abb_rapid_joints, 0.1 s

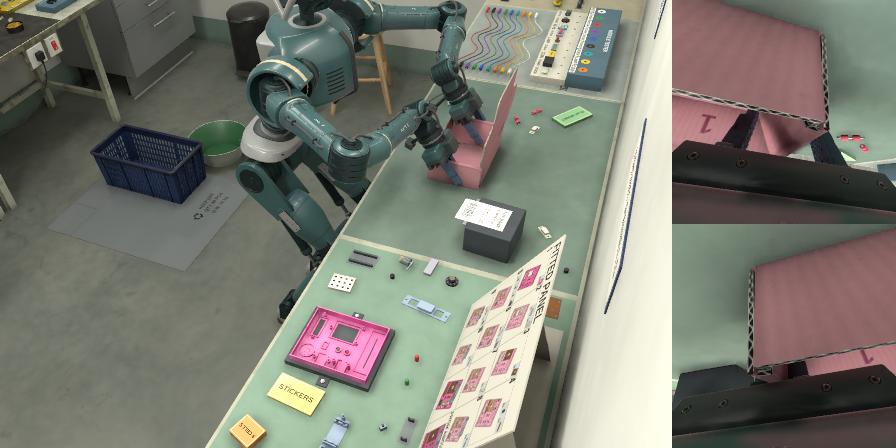R joints 87 36 -99 118 48 -80 90, 489 -108 24, 57 -1 -82, 3 100 0, 9. L joints 82 36 -92 116 47 -81 83, 498 100 32, 57 -1 -82, 2 100 0, 61. Torso joints 281. Base. Camera 791 -1419 1082, -34 66 -67, 91 40 -6
T_ROB_R: MoveAbsJ [87.3,36.1,-99.1,117.7,47.8,-79.5,89.7], vmax, fine, tool0;
T_ROB_R: g_MoveTo 9.1;
T_ROB_L: MoveAbsJ [82.3,35.9,-91.8,116.0,47.0,-81.3,83.1], vmax, fine, tool0;
T_ROB_L: g_MoveTo 60.8;
Set_torso [281.0];
Set_base [0.0,0.0,0.0];

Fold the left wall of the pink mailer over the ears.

T_ROB_R: MoveAbsJ [86.6,36.1,-99.8,117.6,46.4,-78.9,90.1], vmax, fine, tool0;
T_ROB_R: g_MoveTo 6.0;
T_ROB_L: MoveAbsJ [82.2,35.8,-91.8,115.7,46.9,-81.2,82.9], vmax, fine, tool0;
T_ROB_L: g_MoveTo 20.9;
Set_base [0.0,-0.1,0.0];
